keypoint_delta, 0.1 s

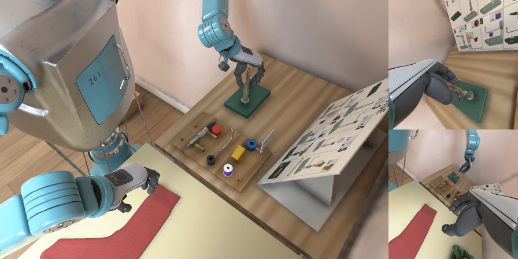R -156 531 231, 0 100 0, 65 0 76, 41, tips 15 19 124, 24 74 126, 6 75 125. L 131 604 642, 0 100 0, -97 0 -25, 27, tips 15 -26 125, 23 -68 126, 6 -68 126. Base. Camera 1507, -5 79 60, 100 7 0

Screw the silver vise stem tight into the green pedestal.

R500500500497500497503500503t500500500i500500500m500500500 L500500501510501502492501498t500494500i500507500m500505500
